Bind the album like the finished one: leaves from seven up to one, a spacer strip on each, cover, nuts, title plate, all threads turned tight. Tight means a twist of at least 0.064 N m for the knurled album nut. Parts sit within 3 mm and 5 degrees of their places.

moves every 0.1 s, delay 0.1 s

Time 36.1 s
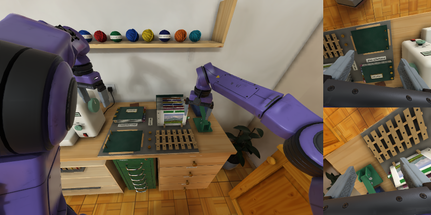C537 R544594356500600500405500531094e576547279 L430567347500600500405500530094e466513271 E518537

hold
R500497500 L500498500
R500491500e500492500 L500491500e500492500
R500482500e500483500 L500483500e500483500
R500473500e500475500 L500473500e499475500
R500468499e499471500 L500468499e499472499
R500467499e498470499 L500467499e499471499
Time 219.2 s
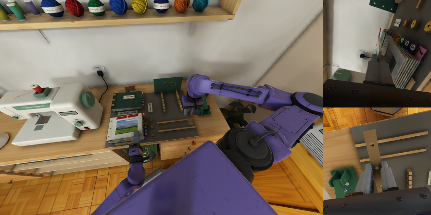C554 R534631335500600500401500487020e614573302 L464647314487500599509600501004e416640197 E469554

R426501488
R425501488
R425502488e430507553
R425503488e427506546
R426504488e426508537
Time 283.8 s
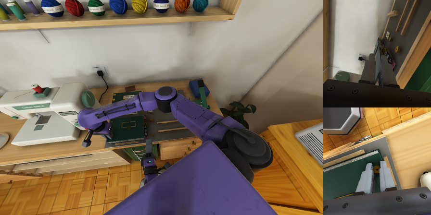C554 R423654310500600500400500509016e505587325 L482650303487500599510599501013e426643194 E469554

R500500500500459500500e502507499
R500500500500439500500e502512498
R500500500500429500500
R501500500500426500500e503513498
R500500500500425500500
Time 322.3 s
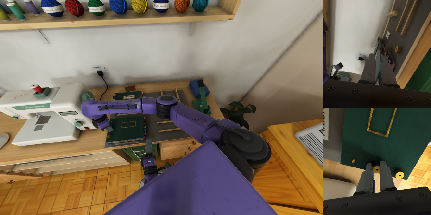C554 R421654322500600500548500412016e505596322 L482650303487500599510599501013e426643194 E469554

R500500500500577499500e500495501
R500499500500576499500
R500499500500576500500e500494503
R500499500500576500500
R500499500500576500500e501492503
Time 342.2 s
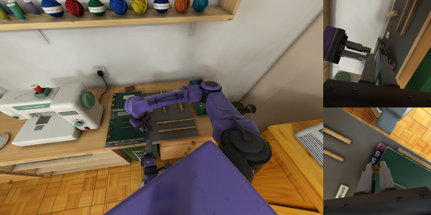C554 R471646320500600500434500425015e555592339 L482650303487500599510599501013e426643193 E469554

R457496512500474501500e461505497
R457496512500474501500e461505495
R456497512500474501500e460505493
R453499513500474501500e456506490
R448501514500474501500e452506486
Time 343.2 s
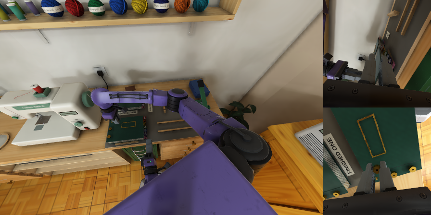C554 R431645332501600499500499400015e517595330 L482650303487500599510599501013e426643193 E469554

R468503509501487501500
R483502505
hold
hold
R499500501
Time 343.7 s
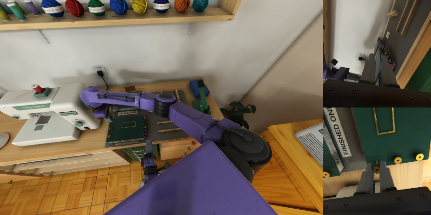C554 R420647334500600500514500401015e503593321 L482650303487500599510599501013e426643194 E469554

hold
hold
R500504500
R500508500
R500514500
R499517500
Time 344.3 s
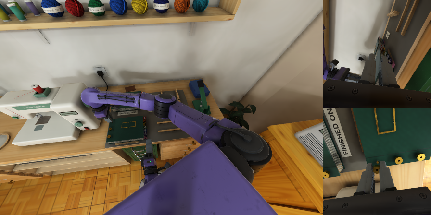C554 R420648335500600500514500401015e503593321 L482650303487500599510599501013e426643194 E469554

R499517500
R499514500
R500510500
R500506500
hold
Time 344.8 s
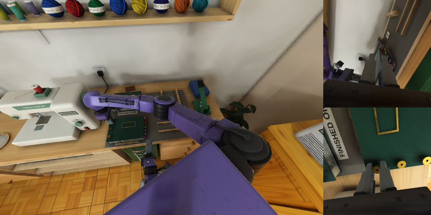C554 R420653335500600500514500401015e502595320 L482650303487500599510599501013e426643194 E469554

hold
hold
R500502500500519500500e500504499
R500502500500539500500
R500502500500555500500
R500502500500561500500e500498502
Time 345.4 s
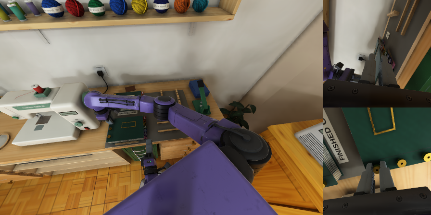C554 R420654335500600500499500400015e502595320 L482650303487500599510599501013e426643194 E469554

R500502500500563500500
R500502500500564500500e500500501
R500502500499565500500
R500502500499565500500e500499501
R500502500499565500500
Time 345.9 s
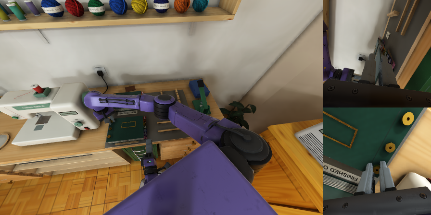C554 R420653335500600500419500442015e502594321 L482650303487500599510599501013e426643194 E469554

R500502500500565499500e499499499
R500502500500565499500
R500502500500561500500
R500501500500545500500
R500500500500523500510
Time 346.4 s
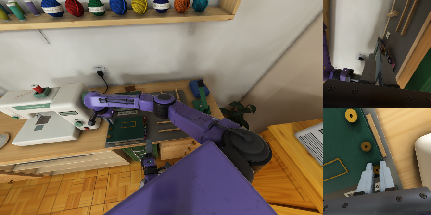C554 R420654335500600500401500516015e502593321 L482650303487500599510599501013e426643194 E469554

R500500500500489500506e499504499
R500500500500459500500
R500499500500438500500
R500499500500429500500e500504498
R500499500500425500500
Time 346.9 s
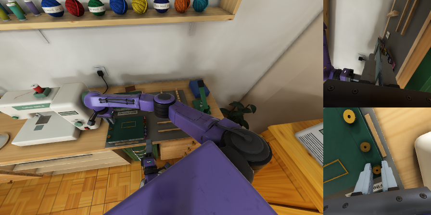C554 R420654334500600500400500502021e503593321 L482650303487500599510599501013e426643194 E469554

R500500500499424500500e500506497
R500500500500424500500
R500500500500424500500e500505497
R500500500500424500500
R500500500500424500500e500505497
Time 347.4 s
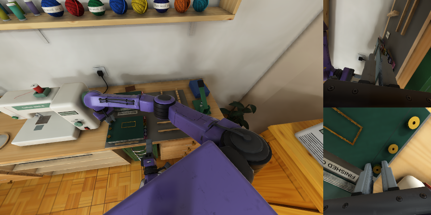C554 R420653335500600500447500415021e502594320 L482650303487500599510599501013e426643194 E469554

R500500500500424500500
R500500500500423500500e500505497
R500500500500423501500
R500500500500424501500
R500501500500424500500e500503498
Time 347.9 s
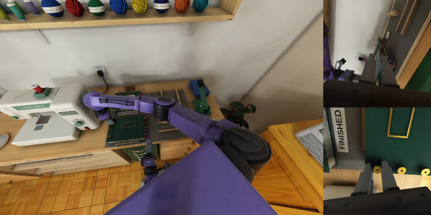C554 R420653335500600500547500412021e502596319 L482650303487500599510599501013e426643194 E469554

R500500500500424500500
R500500499500424500500e499505497
R500500500500428500500
R500500500500447500500
R500500501500473500488
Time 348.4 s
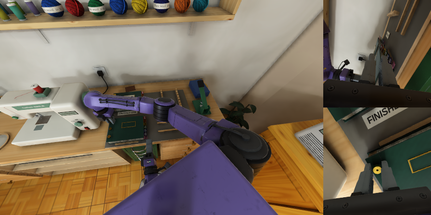C554 R420654334500600500600500496021e502597319 L482650303487500599510599501013e426643194 E469554

R500500500500510500500e501500500
R500500500500542500500
R500500500500563500500e501500501
R500500500500572500500
R500500500500575500493e501500501
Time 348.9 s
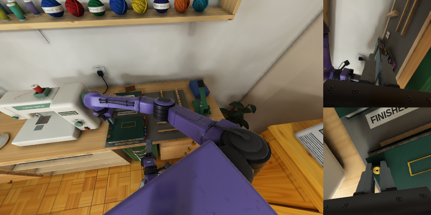C554 R420654334500600500599500484016e502596319 L482650303487500599510599501013e426643194 E469554

R500500500500576500500
R500500500500576500500e500499501
R500500500500576499500
R500500500500576499500e499498500
R500500500500576499500
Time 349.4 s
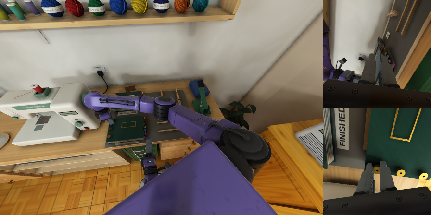C554 R420654334500600500537500407016e502596319 L482650303487500599510599501013e426643194 E469554

R500500500500576500500e500498502
R500500500500576500500
R500500501500576500500e501497502
R500500501500576500500
R500500501500577500500e500497502
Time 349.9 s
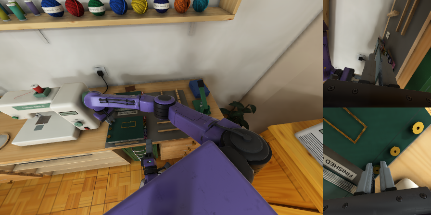C554 R420654334500600500438500421016e502594320 L482650303487500599510599501013e426643194 E469554

R500499501500577500500
R500499501500577500500e500497502
R500499501500572500500
R500499501500553500500
R500499500500527500510e499500500
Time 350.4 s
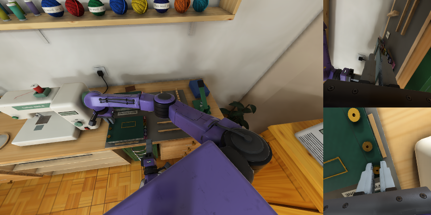C554 R420654334500600500401500514016e503593321 L482650303487500599510599501013e426643194 E469554

R500499500500490500505
R500500499500459500500e499504498
R500501500500438500500
R500501500500429500500e499506497
R500500500500425500500
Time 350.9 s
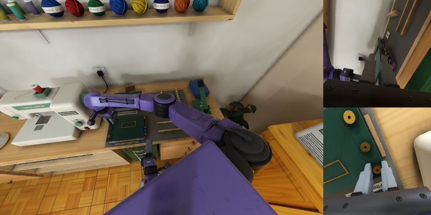C554 R420654334500600500400500502021e503593321 L482650303487500599510599501013e426643194 E469554

R500500500500424500500e500506497
R500500500500424500500
R501500500500424500500e500505498
R501500500500424500500
R500500500500424500500e500504497
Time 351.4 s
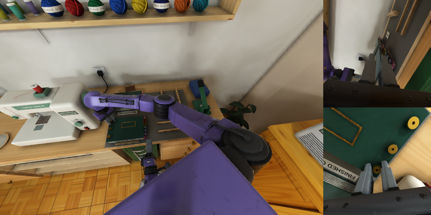C554 R420653335500600500447500415021e502594320 L482650303487500599510599501013e426643194 E469554

R500500500500424501500
R500500500500423501500e500504498
R500500500500423501500
R500500500500424500500e499503497
R500500500501424500500
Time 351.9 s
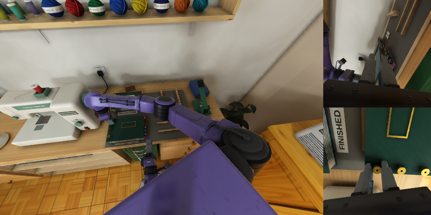C554 R420654335500600499547500412021e502596319 L482650303487500599510599501013e426643194 E469554

R500500499501424500500e500504498
R500500500500424501500
R500500500500428500500e500504498
R500499500500447500500
R500500500500469500500
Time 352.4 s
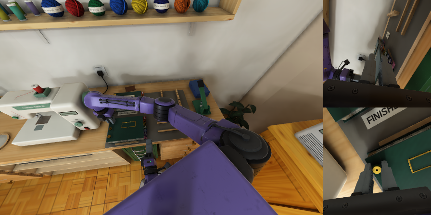C554 R420654335500600500600500495021e502597319 L482650303487500599510599501013e426643194 E469554

hold
R500500500
hold
hold
R500500500500523500488
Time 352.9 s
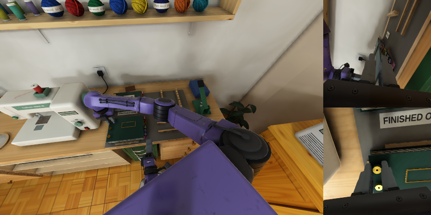C554 R420654335500600500598500522021e502597319 L482650303487500599510599501013e426643194 E469554

R500500500500547500500e500500500
R500500500500565500500
R500500500500573500500e500499501
R500500500500575499500
R500500500500576499500e500497500
